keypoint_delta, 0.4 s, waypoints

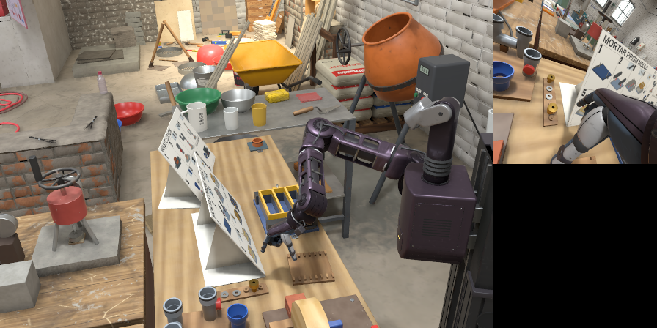R 42 891 1074, -3 99 -12, -89 3 45, 61, tips 12 -11 103, 13 89 104, 6 36 62, -8 34 55, -18 33 50. Base. Camera 1031, -3 48 88, 100 6 0

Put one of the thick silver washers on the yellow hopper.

R501500501499500500499500500t500500500i500500500m499500501r500500500l499500500 B505543488
